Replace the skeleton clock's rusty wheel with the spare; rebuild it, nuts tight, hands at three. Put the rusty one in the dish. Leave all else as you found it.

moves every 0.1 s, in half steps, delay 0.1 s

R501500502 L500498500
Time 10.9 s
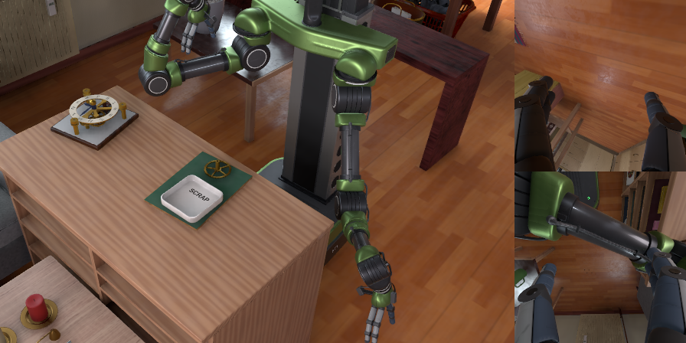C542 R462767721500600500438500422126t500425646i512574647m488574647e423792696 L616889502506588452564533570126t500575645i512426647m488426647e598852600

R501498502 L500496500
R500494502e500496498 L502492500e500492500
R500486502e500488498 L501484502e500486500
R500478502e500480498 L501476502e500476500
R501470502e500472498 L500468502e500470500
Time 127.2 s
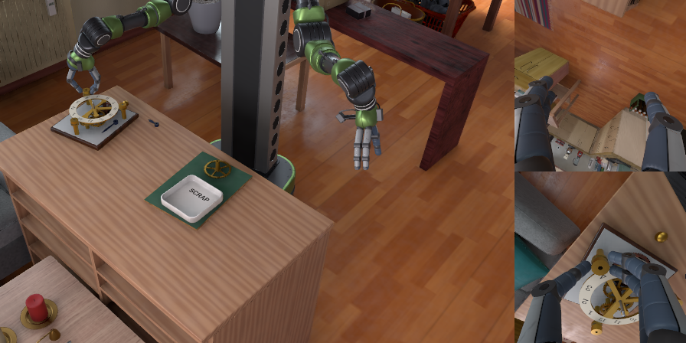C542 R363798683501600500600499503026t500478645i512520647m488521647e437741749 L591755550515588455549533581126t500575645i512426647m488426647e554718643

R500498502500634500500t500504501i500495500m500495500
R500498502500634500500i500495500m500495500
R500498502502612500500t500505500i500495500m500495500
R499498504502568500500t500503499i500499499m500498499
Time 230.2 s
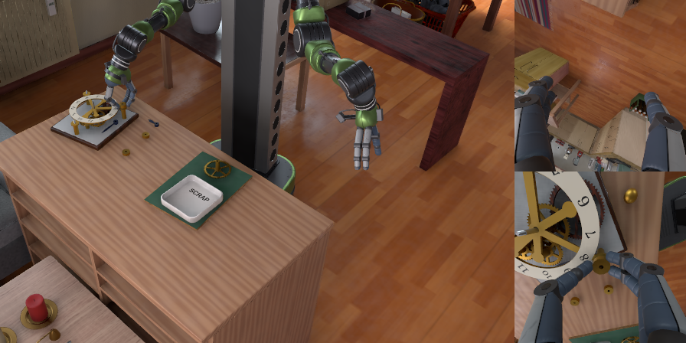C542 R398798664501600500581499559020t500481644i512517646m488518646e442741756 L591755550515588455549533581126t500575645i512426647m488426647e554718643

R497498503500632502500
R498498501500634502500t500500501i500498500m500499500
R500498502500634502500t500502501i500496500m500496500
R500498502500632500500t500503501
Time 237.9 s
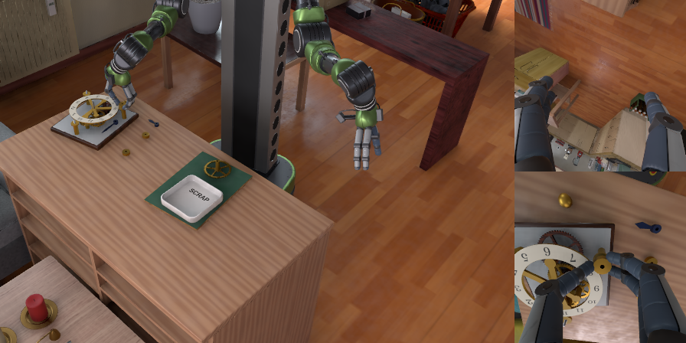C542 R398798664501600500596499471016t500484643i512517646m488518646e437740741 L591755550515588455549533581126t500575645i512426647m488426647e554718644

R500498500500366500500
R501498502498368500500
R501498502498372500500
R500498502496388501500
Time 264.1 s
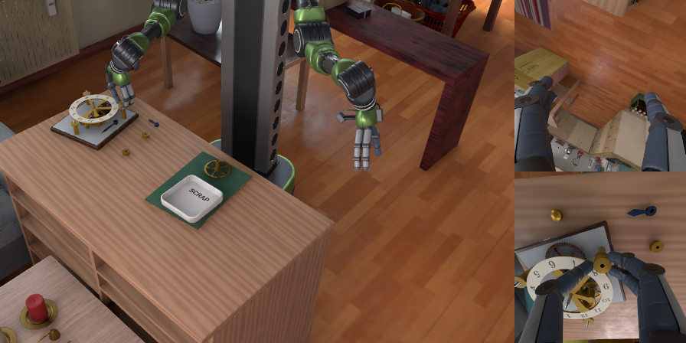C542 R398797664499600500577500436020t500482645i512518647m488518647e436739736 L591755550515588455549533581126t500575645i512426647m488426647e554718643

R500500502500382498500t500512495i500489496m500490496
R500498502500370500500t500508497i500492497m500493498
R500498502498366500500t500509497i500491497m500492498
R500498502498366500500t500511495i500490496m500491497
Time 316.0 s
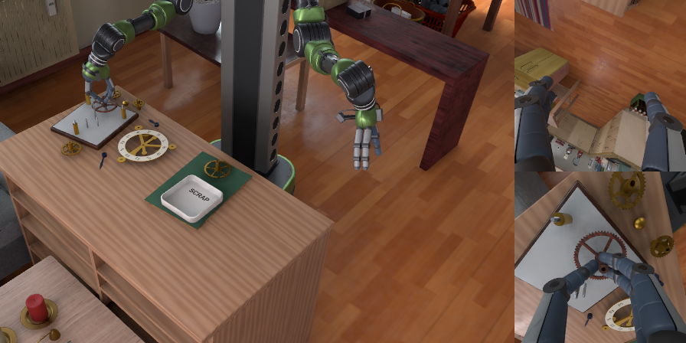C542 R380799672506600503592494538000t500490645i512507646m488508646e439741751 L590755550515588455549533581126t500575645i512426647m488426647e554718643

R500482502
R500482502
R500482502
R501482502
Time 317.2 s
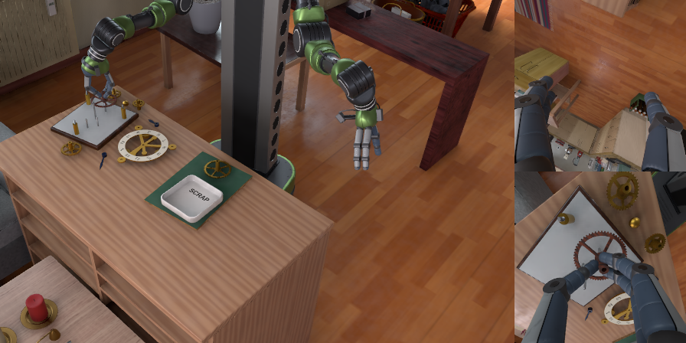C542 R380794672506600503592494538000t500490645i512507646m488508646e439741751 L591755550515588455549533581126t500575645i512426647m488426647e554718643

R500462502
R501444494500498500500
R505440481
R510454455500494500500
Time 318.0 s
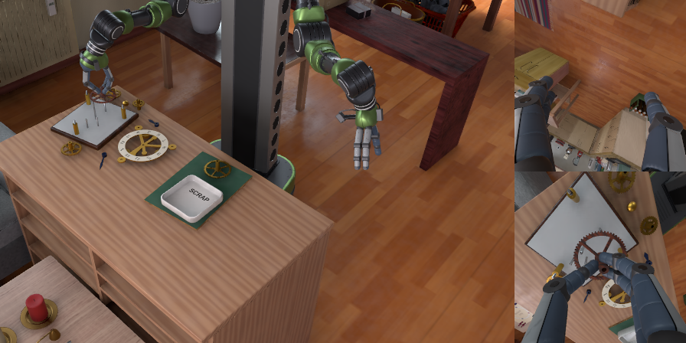C542 R382783663505600503591494542000t500490645i512507646m488508646e435740742 L591755550515588455549533581126t500575645i512426647m488426647e554718643

R529496386498490500500
R530496388498490500500
R530496388498488500500
R528496387498488500500
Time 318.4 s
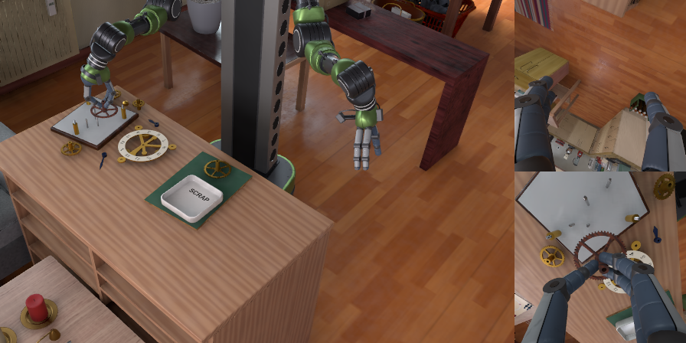C542 R388783640505600503587494548000t500490645i512507646m488508646e431736727 L591755550515588455549533581126t500575645i512426647m488426647e554718643

R528496387498488500500
R527496393500490500500
R525496401498492500500
R518496422498492500500
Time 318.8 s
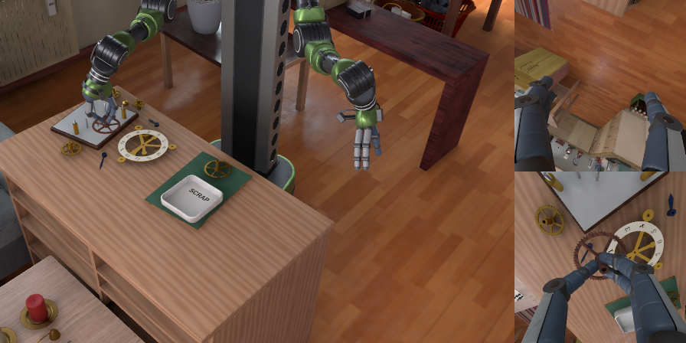C542 R393783619505600504584494554000t500490645i512507646m488508646e429729710 L591755550515588455549533581126t500575645i512426647m488426647e554718644

R515496446
R506496473
hold
hold
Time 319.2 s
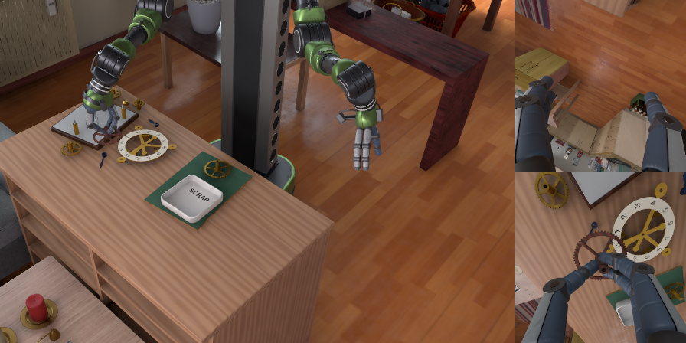C542 R396783607505600504582494557000t500490645i512507646m488508646e428722700 L591755550515588455549533581126t500575645i512426647m488426647e554718644

hold
hold
hold
B501505501
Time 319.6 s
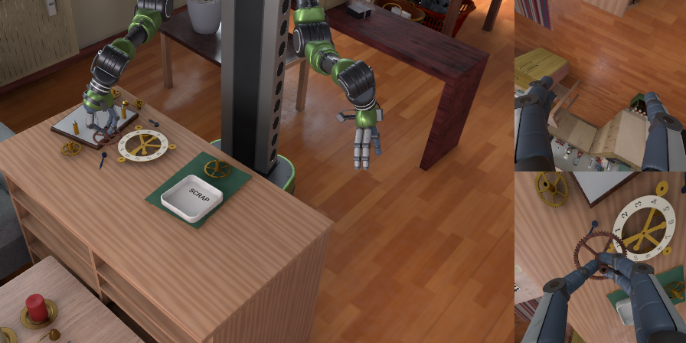C542 R396783607505600503582494557000t500490645i512507646m488508646e428722700 L591755550515588455549533581126t500575645i512426647m488426647e554718644

B502515504
B503526506
B504536509
B505545511
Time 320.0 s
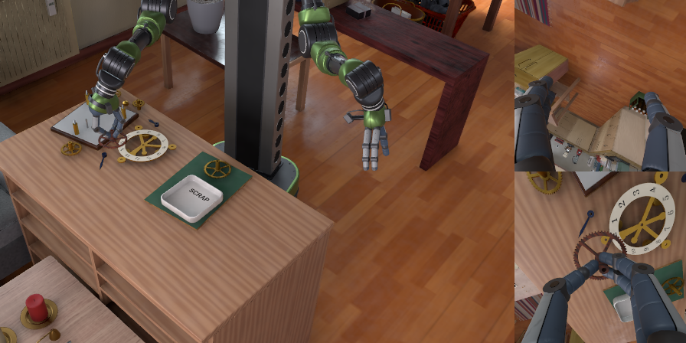C542 R401783603506600503581494558000t500490645i512507646m488508646e433722696 L596753548516588454548533581126t500575645i512426647m488426647e560718641

R509496498 B505551513
B506554513
B506556514
B506556514
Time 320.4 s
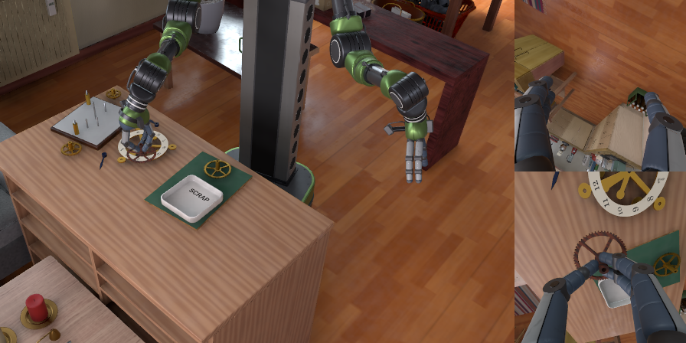C542 R429783585505600504579494562000t500490645i512507646m488508646e453722682 L626755538517588455545533583126t500575645i512426647m488426647e581718632

B506553513
B505549512
B504543511
B504535509
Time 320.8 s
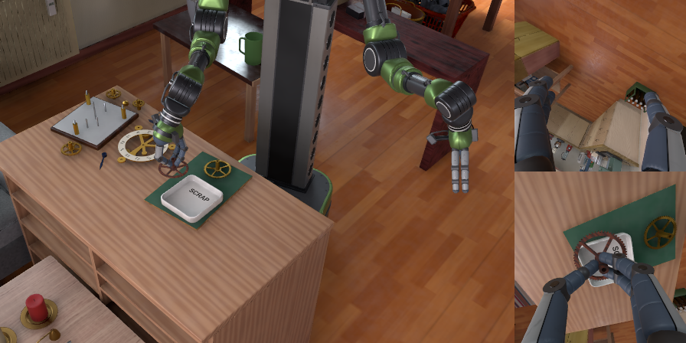C542 R455783570505600504576494565000t500490645i512507646m488508646e475722667 L653755531519588456541533585126t500575645i512426647m488426647e605718622

B503524506
B502514504
hold
hold
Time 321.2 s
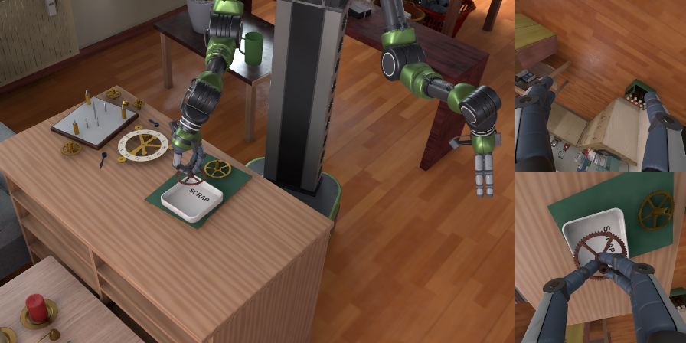C542 R466783564504600504575494566000t500490645i512507646m488508646e486722661 L665755528520588457540533585126t500575645i512426647m488426647e617718618

hold
hold
hold
R506516499 L504502501
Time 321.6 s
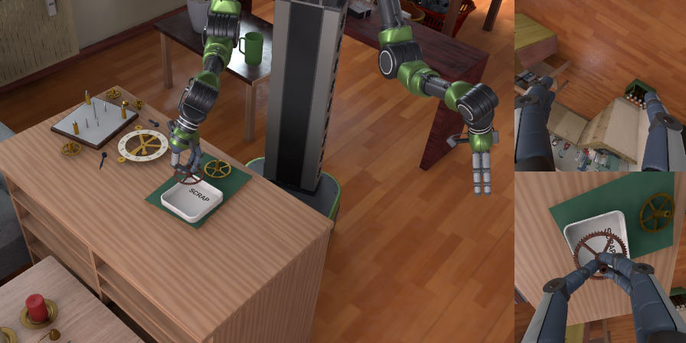C542 R464783565505600504575494566000t500490645i512507646m488508646e486722660 L663754529520588456540533585126t500575645i512426647m488426647e617718618

R507538497
R507560497
R506570499
R504572501
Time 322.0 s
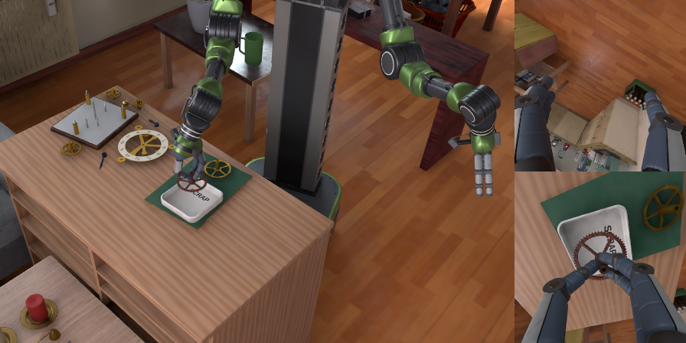C542 R466790564505600504575494566000t500490645i512507646m488508646e487721659 L664755528520588456540533585126t500575645i512426647m488426647e617718618

R503570503
R501558502
R501548502
R499534504
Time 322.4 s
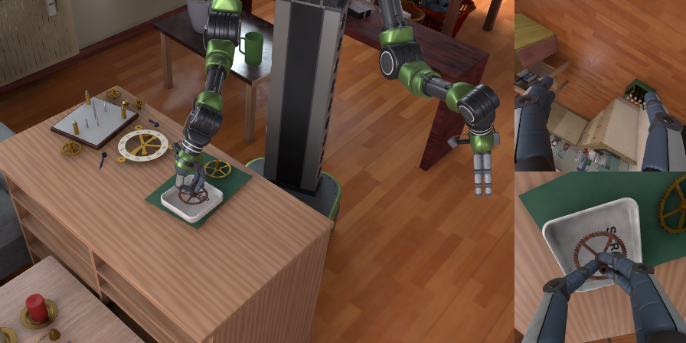C542 R467803564505600504575494566000t500490645i512507646m488508646e487718655 L664755529520588456540533585126t500575645i512426647m488426647e617718618

R499522504t500509496
R497514503t500505497i500497498m500497498
R497508503t500497500i500505500m500504500
Rt500491500i500510500m500509500
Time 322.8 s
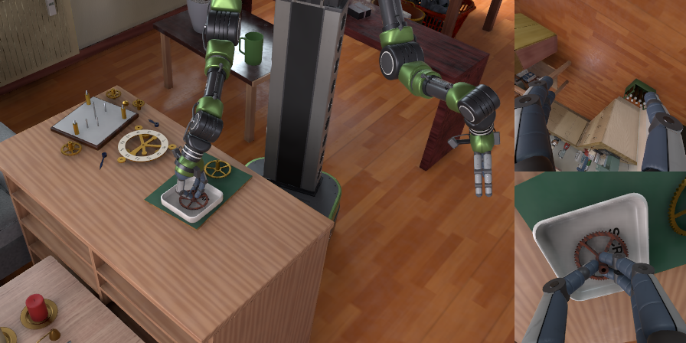C542 R467807563505600504575494566000t500490645i512507646m488508646e486716652 L664755529520588456540533585126t500575645i512426647m488426647e617718618

Rt500490501i500511501m500510501
Ri500510501m500509501
Rt500497500i500504500m500504500
Rm500501500
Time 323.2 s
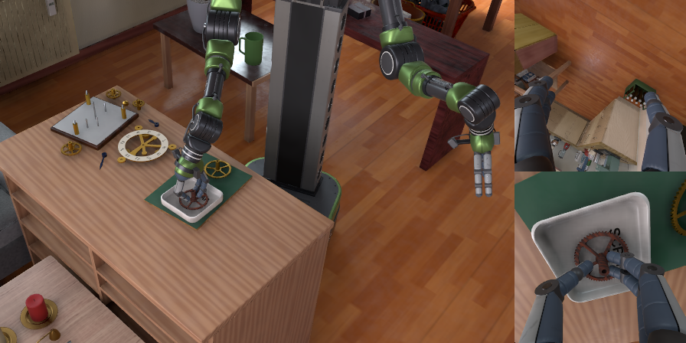C542 R467808563505600504575494566021t500481645i512519647m488518647e486715651 L664755529520588456540533585126t500575645i512426647m488426647e617718618

Ri500499500
Rm500499500
R499496506
hold
R499496506
hold
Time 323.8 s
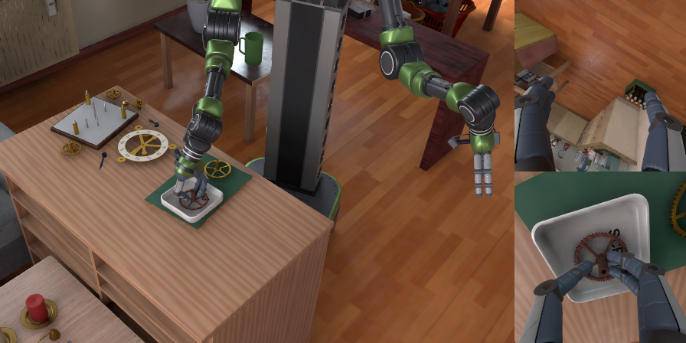C542 R467808564505600504575494566020t500480645i512518647m488518646e486715652 L664755529520588456540533585126t500575645i512426647m488426647e617718618

hold
hold
R499478504
R499460504
R502444509
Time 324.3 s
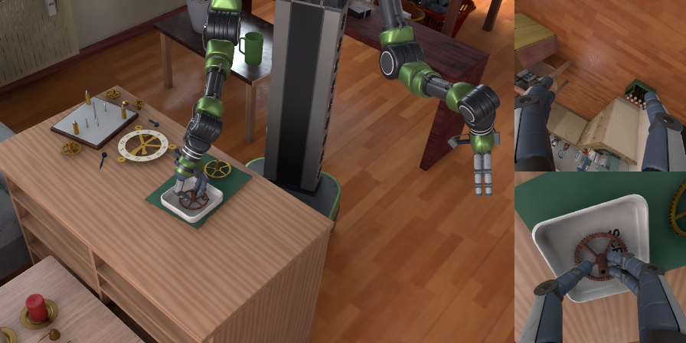C542 R467807564505600504575494566020t500480645i512518647m488518646e486716653 L664755529520588456540533585126t500575645i512426647m488426647e617718618

R508442518t500502500i500498500m500498500
R519454541
R530474566
R540490591t500502499i500498499m500498499
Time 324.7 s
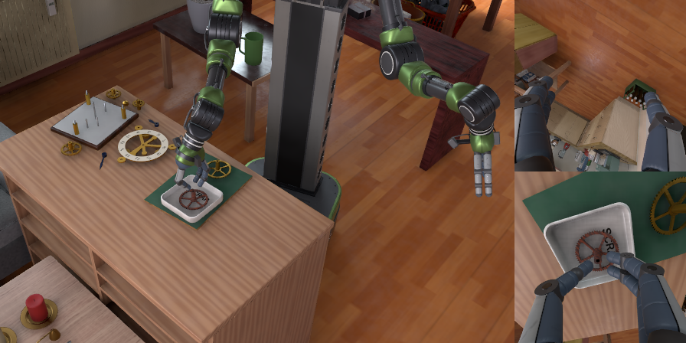C542 R468798566505600504575494566018t500482645i512517647m488517646e488723661 L664755529520588456540533585126t500575645i512426647m488426647e617718618

R548498603t500505498i500495498m500495498
R552500611t500501500i500499500m500499500
R552500611t500503500i500497500m500498500
R548498603t500505498i500495499m500496499
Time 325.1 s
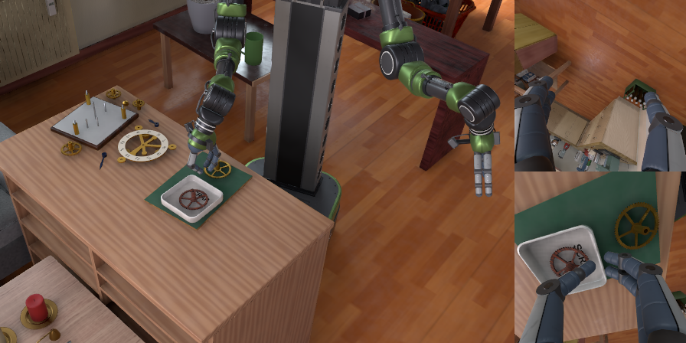C542 R476797583504600503575494566011t500485644i512514645m488513645e492734680 L664755529520588456540533585126t500575645i512426647m488426647e617718618

R541500590t500498501i500502501m500502501
R530506564
R519514541
R508512520
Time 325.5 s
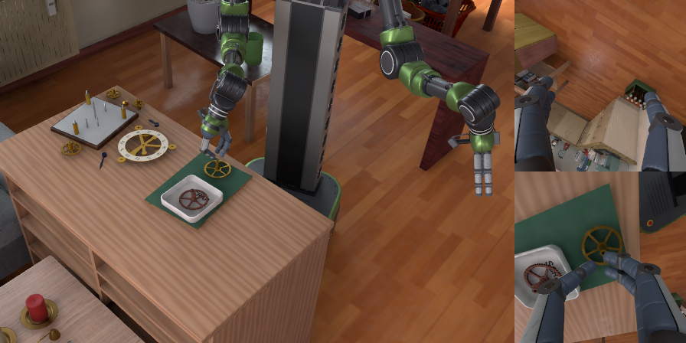C542 R483796599504600503575495566010t500486644i512513646m488513646e494739696 L664755529520588456540533585126t500575645i512426647m488426647e617718618

Ri500501500
hold
R500500502
hold
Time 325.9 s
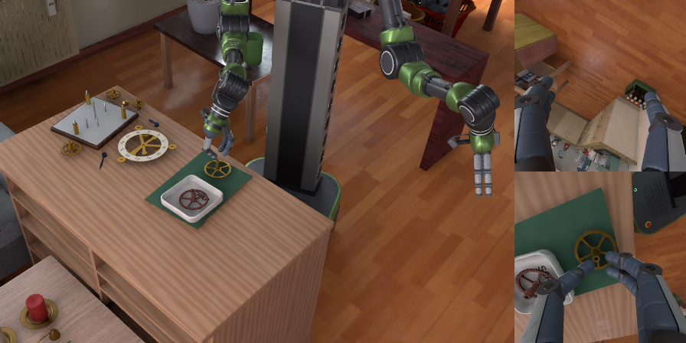C542 R485798602505600504575494566015t500483645i512516647m488516647e494739698 L664755528520588456540533585126t500575645i512426647m488426647e617718618

hold
hold
hold
R498500500
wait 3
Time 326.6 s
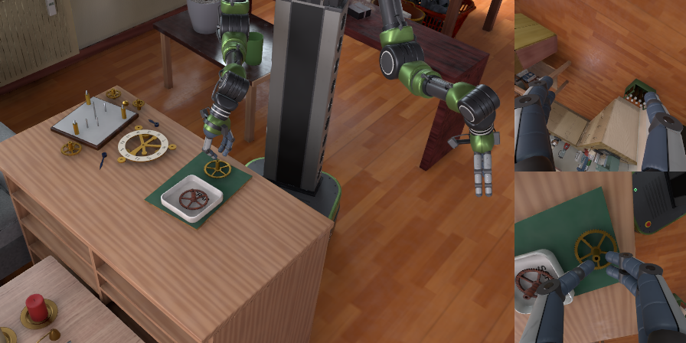C542 R485799602505600504575494566015t500483645i512516647m488516647e494739698 L664755529520588456540533585126t500575645i512426647m488426647e617718618

R496510499
R491522494
R491534494
R493536496
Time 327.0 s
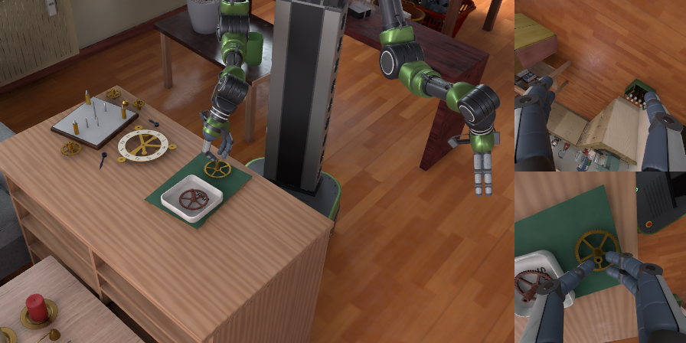C542 R484800601505600504575494566015t500483645i512516647m488516647e494739697 L664755529520588456540533585126t500575645i512426647m488426647e617718618

R496530499500500502500
R498522501
hold
hold
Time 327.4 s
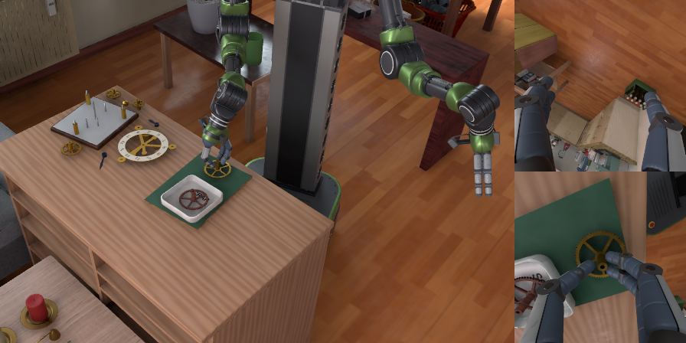C542 R483807600504600504575494566016t500483645i512516647m488516647e494739696 L664755529520588456540533585126t500575645i512426647m488426647e617718618

hold
Rt500503500i500495500m500496500
R500500502t500504500m500495500
Rt500504500i500495500m500495500
Ri500499500m500499500
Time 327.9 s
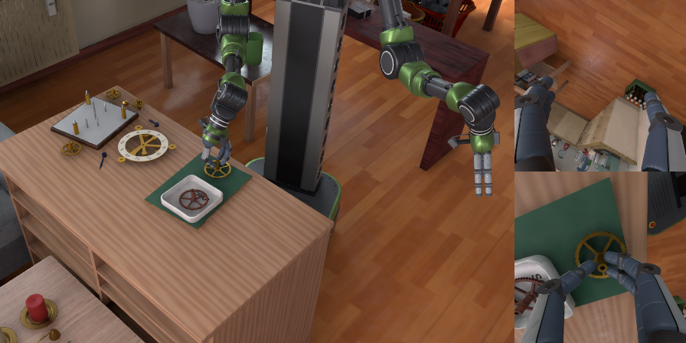C542 R484807600504600504575494566011t500485645i512513647m488513647e494739696 L664755529520588456540533585126t500575645i512426647m488426647e617718618

Rt500503499i500497499m500497499
Rt500502500i500498500m500498500
Rt500502499i500497499m500498499
Rt500505498i500496498m500496498
Rt500506497i500495498m500495498
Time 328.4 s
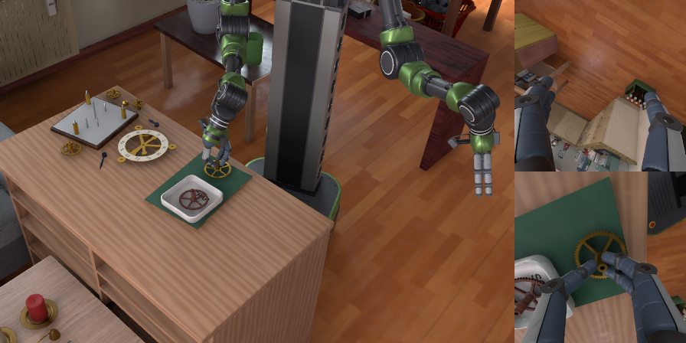C542 R484807600504600504575495566005t500488645i512510647m488510647e494739696 L664755529520588456540533585126t500575645i512426647m488426647e617718618

hold
hold
R500476502m500495498
R500452502
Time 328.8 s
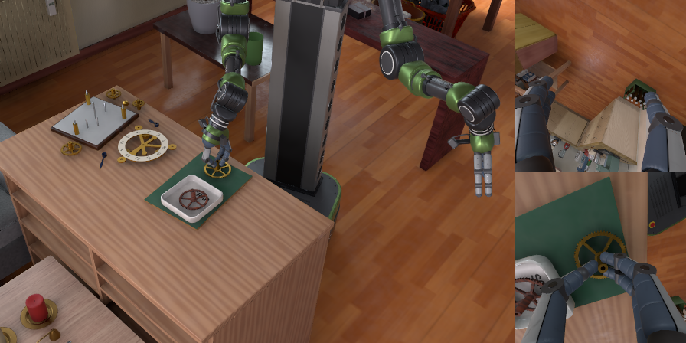C542 R484807600504600504575494566002t500490644i512509646m488509646e494739696 L664755529520588456540533585126t500575645i512426647m488426647e617718618

R500418502
R497396503
R494392507
R485404513
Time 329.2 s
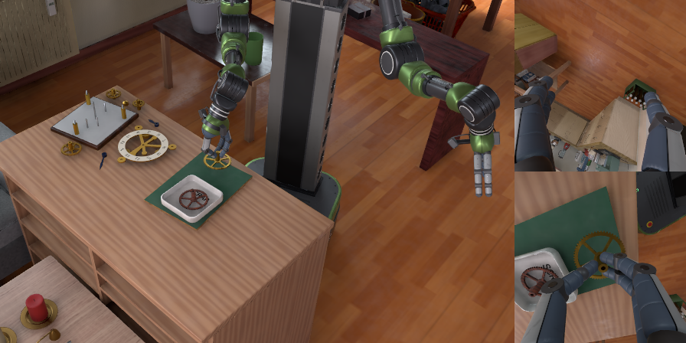C542 R484795600504600504575495566002t500490644i512508646m488509646e494739697 L664755529520588456540533585126t500575645i512426647m488426647e617718618

R461434528500502498500
R434462544
R412486562500504500500
R399494571
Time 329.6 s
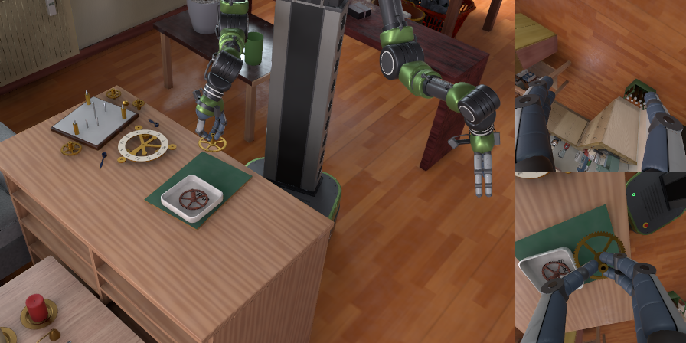C542 R478782604505600504576494565002t500490644i512508646m488509646e493739699 L664755528520588456540533585126t500575645i512426647m488426647e617718618

R393498574502504500500
R392498576502504500500
R395498572500504500500
R402498570500504500500
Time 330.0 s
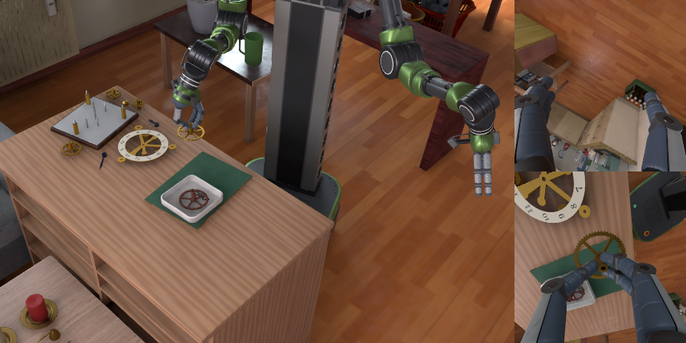C542 R459781616505600504577494563002t500490644i512508646m488509646e491740708 L664755529520588456540533585126t500575645i512426647m488426647e617718618

R419496555
R441498542500502502500
R468498523
hold
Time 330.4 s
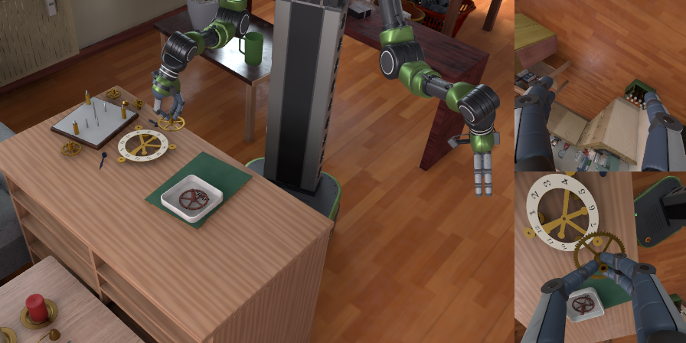C542 R444781626505600504578494562002t500490644i512508646m488509646e492741712 L664755529520588456540533585126t500575645i512426647m488426647e617718618

R497498503
hold
hold
B500496499
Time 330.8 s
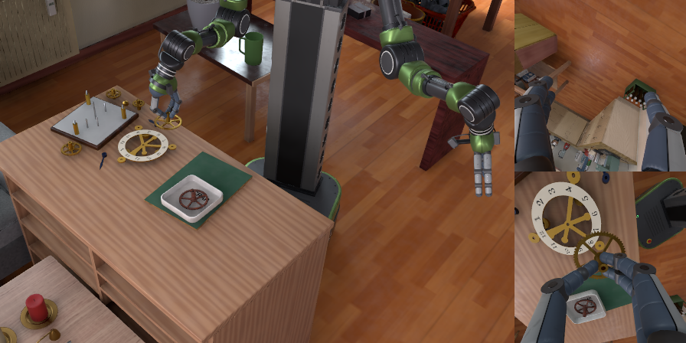C542 R442781628504600504578494562002t500490644i512508646m488509646e492741713 L664755529520588456540533585126t500575645i512426647m488426647e617718618

B498488497
B497475494
B495463490
B494452487
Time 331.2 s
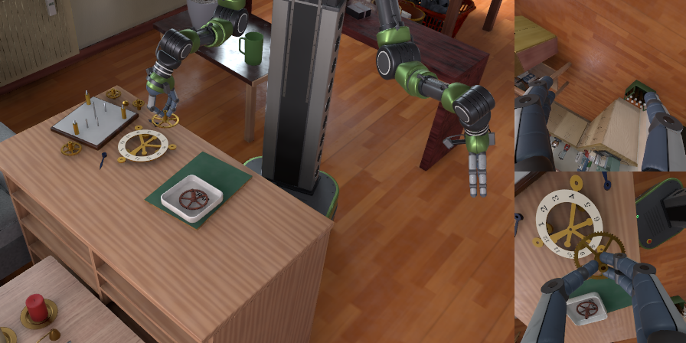C542 R438781630504600504579495561002t500490644i512508646m488509646e487741716 L659756529519588456541533585126t500575645i512426647m488426647e612718620

B492444485
B492439485
B492437484
B492439484
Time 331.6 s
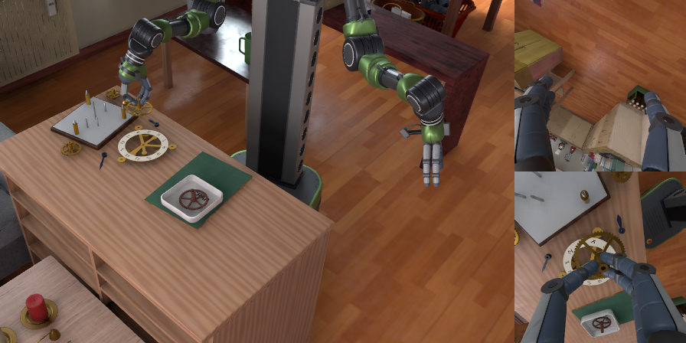C542 R412781648505600503582494558002t500490644i512508646m488509646e467741730 L629754537518588455544533583126t500575645i512426647m488426647e587718629

B492443485
B493450487
B494459489
B496470492
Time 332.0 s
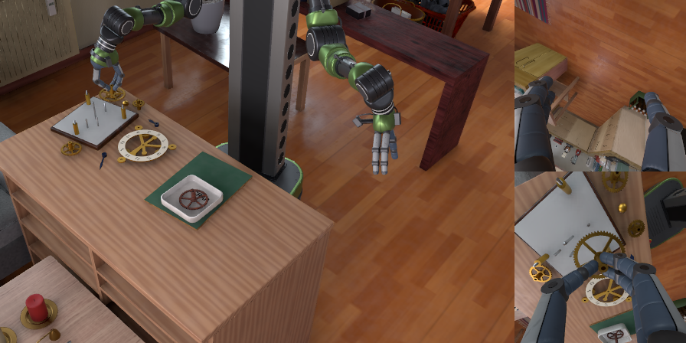C542 R390781664505600503584494554002t500490644i512508646m488509646e446741746 L602754546516588455548533581126t500575645i512426647m488426647e562718639

B498482495
hold
hold
hold
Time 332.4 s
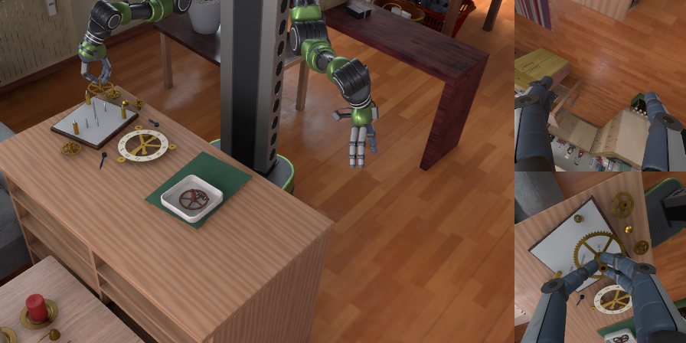C542 R379781674505600503585494553002t500490644i512508646m488509646e438741752 L588754550515588454549533580126t500575645i512426647m488426647e553718644

hold
hold
hold
hold
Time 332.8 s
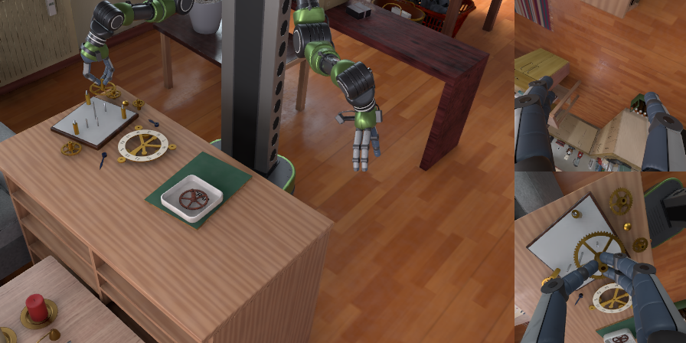C542 R380781673504600503585495553002t500490644i512508646m488509646e439741752 L590755549515588455549533580126t500575645i512426647m488426647e553718643

hold
hold
R502512499
R501526496t500503500m500494498
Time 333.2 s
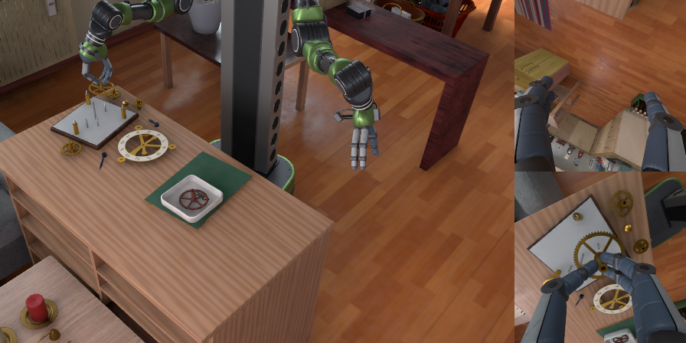C542 R380781673505600503585494553002t500490644i512508646m488509646e439741752 L589755550515588454549533580126t500575645i512426647m488426647e553718643

R501542496
R499548498
R500546500t500506498i500497499
R500536502
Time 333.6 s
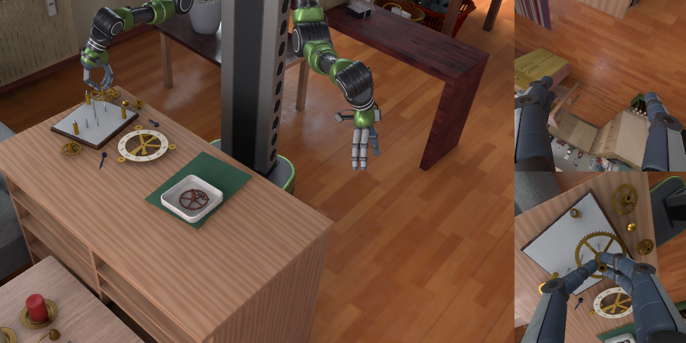C542 R380786672505600503585494553002t500489645i512508646m488509646e439741752 L589755550515588454549533580126t500575645i512426647m488426647e553718643

R501522502
hold
hold
Rt500505498m500494498
